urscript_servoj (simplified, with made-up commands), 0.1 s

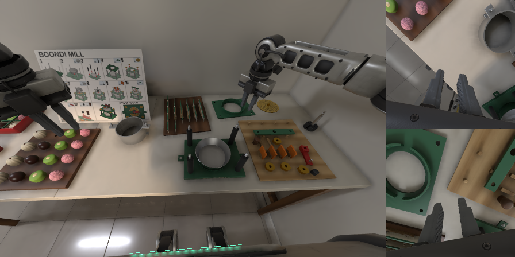R joints 88 42 -89 78 -91 89 -90, 527 -252 955, -1 1 -100, -81 -59 0, 24. L joints 137 70 -123 124 -72 91 -96, 341 290 1062, 0 0 -100, 57 -82 0, 22. Torso joints 424. Base. Camera 118 -5 1294, 66 -4 -75, -6 -100 0
right: servoj([1.5296, 0.7328, -1.5505, 1.3608, -1.5869, 1.5586, -1.5722])
right: rq_move(199)
left: servoj([2.3917, 1.2187, -2.1550, 2.1574, -1.2493, 1.5930, -1.6746])
left: rq_move(204)
set_torso([0.424])
set_base([0.000, 0.000, 0.0000])

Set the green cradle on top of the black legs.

right: servoj([1.4885, 0.6065, -1.5599, 1.0602, -1.6146, 1.5046, -1.7364])
set_base([0.000, 0.000, -0.0001])
